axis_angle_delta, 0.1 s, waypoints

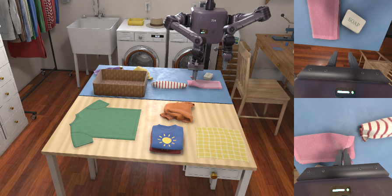R 552 -117 53, 0 0 -100, 0 -100 0, 4. L 464 109 113, 0 0 -100, -100 0 0, 34. Base. Camera 2231 -319 870, -85 -8 -51, -9 100 0

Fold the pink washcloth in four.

right position: 0.0 0.3 0.5; rotation: 0.49 -0.17 0.85 0.2; gripper: 0.4
left position: 0.0 -0.1 -0.1; rotation: -0.13 0.96 -0.26 0.6
base: 0.0 0.0 0.0
